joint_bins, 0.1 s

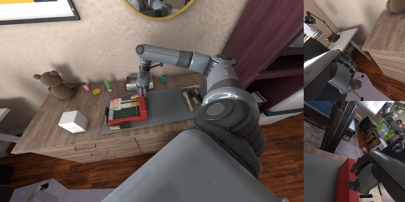R joints 46 73 -45 98 120 -93 -92, 480 -305 174, -2 2 -100, -59 81 3, 22, tips 16 27 124, 25 66 124, 6 66 125, -13 40 67. L joints -35 71 16 127 40 -58 56, 439 453 175, 1 -1 -100, -90 -43 -1, 23, tips 17 -27 124, 25 -67 125, 6 -67 125, -14 -68 121. Torso joints 699. Base. Head -38 52. Camera 110 -82 649, 49 -36 -79, -61 -79 -2

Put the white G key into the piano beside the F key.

117 143 134 134 135 138 129 59 128 128 128 128 128 128 128 128 128 128 128 128 128 128 128 128 128 128 128 62 128 128 128 128 128 128 128 128 128 128 128 128 128 128 128 128 128 128
